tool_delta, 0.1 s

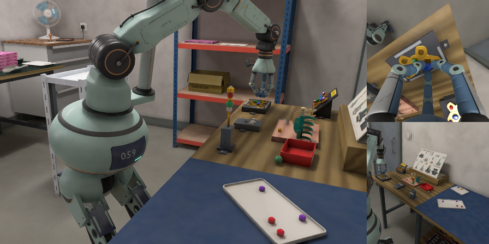R 337 312 1320, -1 100 0, 99 1 12, 14, tips 0 -14 147, 13 8 147, -13 8 147. Base. Camera 1172, 1 32 95, 100 -2 0

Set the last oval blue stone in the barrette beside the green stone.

R499500507500500500486t500502499i498499499m502499499
